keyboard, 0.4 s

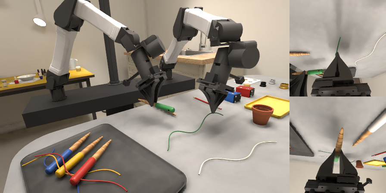R 15 241 581, 37 85 -38, 71 0 71, 15. L 220 252 511, -33 92 -19, 58 4 -82, 0. Camera 312, -2 34 94, 100 6 0

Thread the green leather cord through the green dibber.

R> d26 r17 w24 i1 q16 j1 x5 L> a15 r8 w17 i5 q14 j1
